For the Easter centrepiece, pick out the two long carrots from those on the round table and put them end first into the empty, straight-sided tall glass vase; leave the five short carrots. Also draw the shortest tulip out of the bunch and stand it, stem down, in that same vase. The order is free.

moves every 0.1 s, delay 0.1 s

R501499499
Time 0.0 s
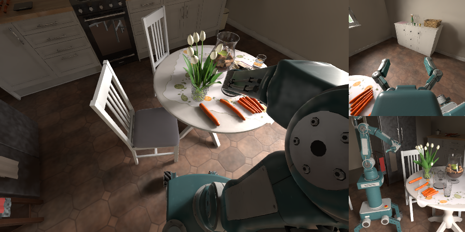C556 R595577320595507469469501405070

B500498501
B500494504
B501488507
B501481510
B501474514
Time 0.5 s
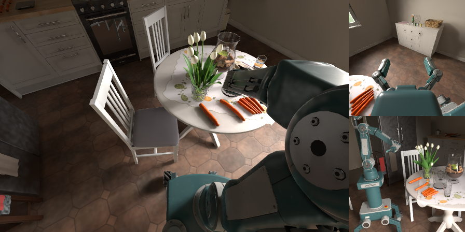C555 R598577317595506469469501405070

B501469518
B502464521
B502459524
B503454527
B503449530
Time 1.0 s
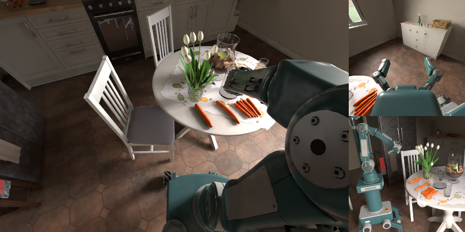C555 R601578316595506468468501405070

B503445532
R501499499 B504442535
B505438537
B505435538
B504432539
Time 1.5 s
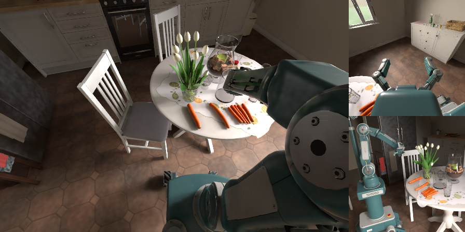C555 R598577318594506467467501406070

B504431541
B505429542
B506428542
B505428542
B505428542
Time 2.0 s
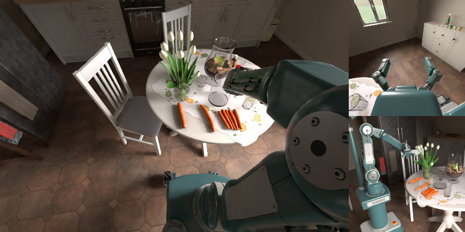C555 R600579315595507468468501405070

B505429542
B505430541
B505432540
B505434539
B504437537
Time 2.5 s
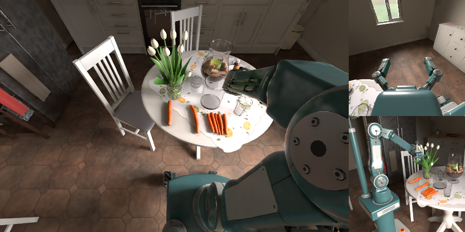C555 R597581314594507466466501406070

B503440535
B503444533
B504448531
B503452528
B502457525
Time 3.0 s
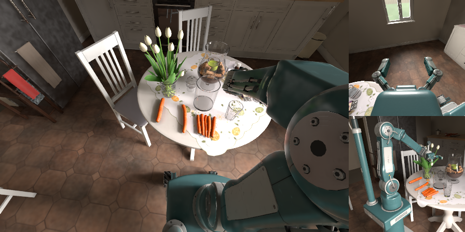C556 R597577314594507466466501406070

B502463522
B502468519
B501474516
B501479512
B501485508
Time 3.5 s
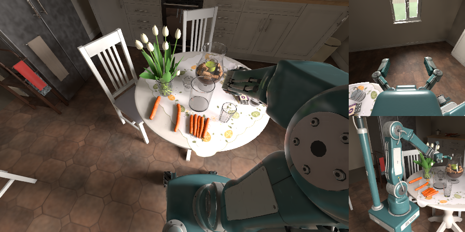C555 R594576316594507467467501406070

B500491505
hold
hold
hold
hold
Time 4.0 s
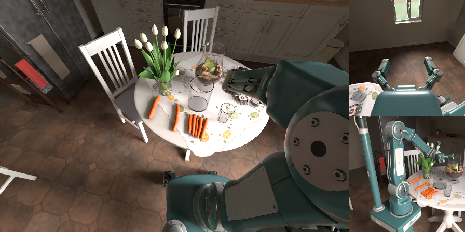C555 R595578318595507468468501405070

hold
R494504509500496501500
R486510520500491502494
R476516526499487503500
R468521528499484504490
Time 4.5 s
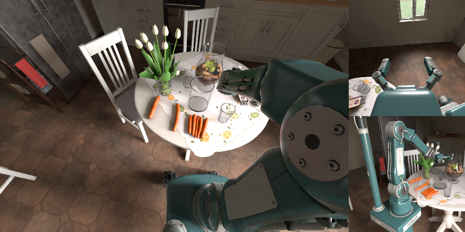C555 R586581324597508476476500403067

R462524526499484505500
R460526523498484505500
R458526519497484505500
R457527515497484505500
R457527512497484505500
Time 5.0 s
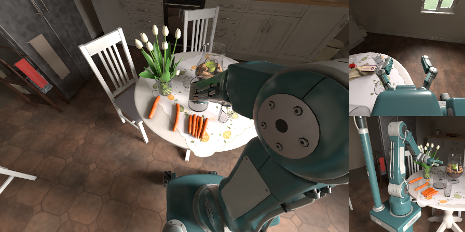C555 R563596337599516506507495400060

R457527511497485506500
R457528510497485506500
R456528510497485505500
R456528510497485505500
R457529511497485505500
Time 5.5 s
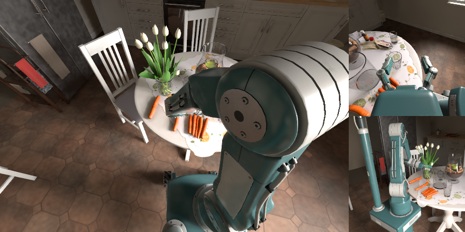C555 R539612343591526532535491407060

R457528512498484505500
R457528513498484506500
R457527515497485506500
R457527516497485506500
R457526515497484506500
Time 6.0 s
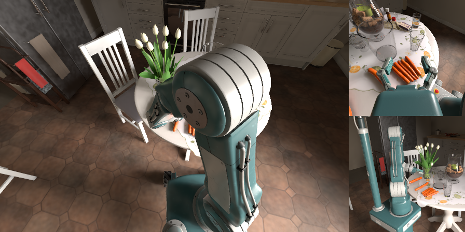C555 R517626350578534553559491419060

R456525515497484506500
R455525515498484506500
R455525515498485506500
R454525513497484505500
R454525512496484505500
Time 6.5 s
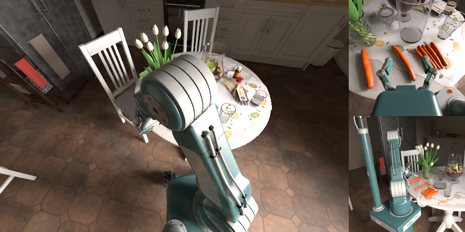C555 R489642359554545571581495442060

R454524511496484505500
R454525510497484505500
R455527509497485505500
R458528509497485504500
R470524510497488503500
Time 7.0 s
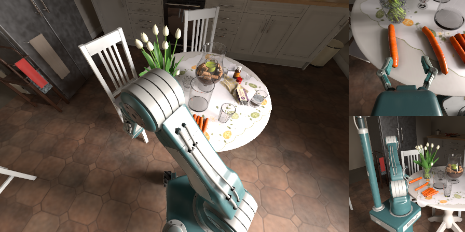C555 R466656364531553579594498465060

R483519510498493502500
R493510506
hold
R501498500500499501500
hold
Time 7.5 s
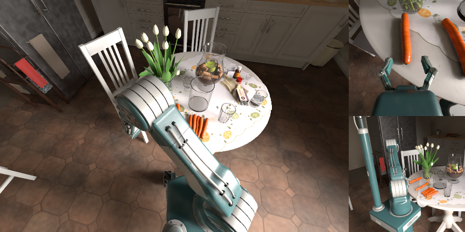C555 R457665368520556581597500476060

hold
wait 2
R501497499
hold
R501497498
hold
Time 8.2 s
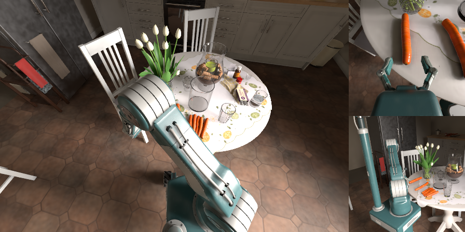C555 R457665368519556581597500477060

hold
hold
R501506503500500500497
R501513507500501500500
R501518510501501500494
R501519511501501500493
